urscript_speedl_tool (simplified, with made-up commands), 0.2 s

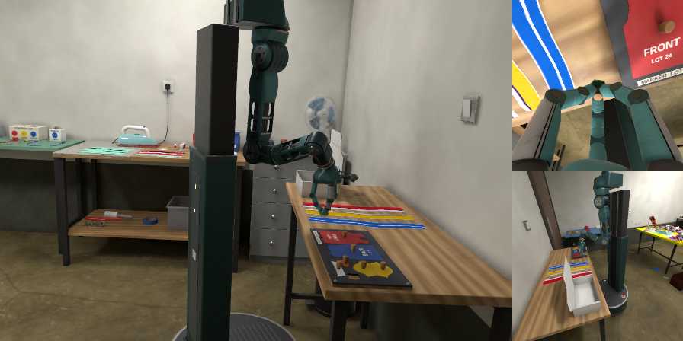R 261 401 1349, 0 100 0, -76 0 -65, 7, tips 0 -12 151, 11 6 151, -10 6 151. Base. Camera 475, 1 20 98, 100 -5 0

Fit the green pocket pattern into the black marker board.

speedl(in_tool([0.167, 0.093, -0.019, 0.01, 0.00, 0.97]), a=5)
rq_move(215)
set_thumb([0.000, 0.000, 0.000])
set_index([0.000, 0.000, 0.000])
set_middle([0.000, 0.000, 0.000])
set_base([0.000, 0.000, 0.00])
